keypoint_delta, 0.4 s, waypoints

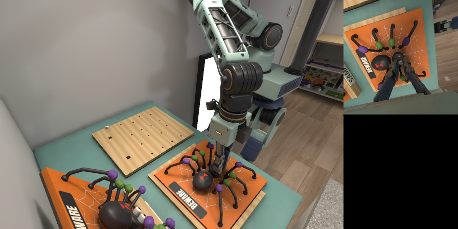R 155 439 373, 1 100 0, 74 -1 67, 13. Camera 486, 1 57 82, 100 -2 0

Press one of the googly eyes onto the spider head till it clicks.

R500500500491500495506500509
